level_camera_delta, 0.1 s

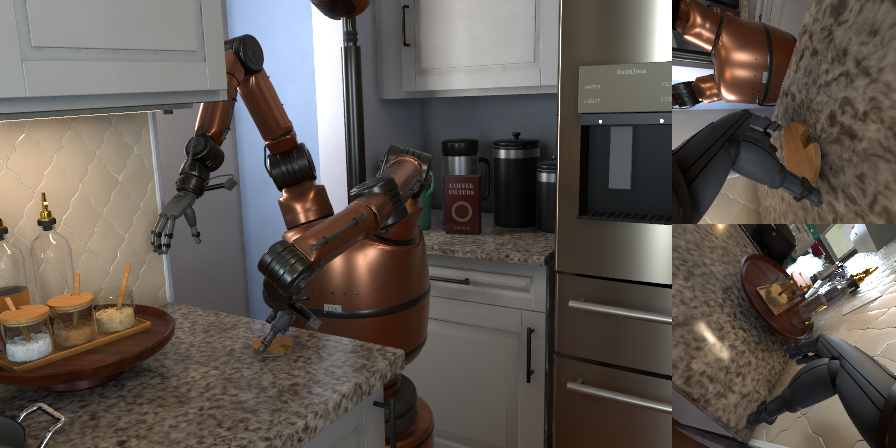R -352 314 1407, 0 100 0, -57 0 -82, 81, tips 13 -10 103, 18 89 104, 3 90 105, -11 90 102. L -138 448 1167, -47 87 16, -33 0 -94, 61, tips 13 11 103, 13 -89 104, 5 -37 62, -8 -34 56. Camera 1382, -1 20 98, 100 5 0

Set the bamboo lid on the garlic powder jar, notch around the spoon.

L500508500500500500501t500500500i500500500m500500501r500500500
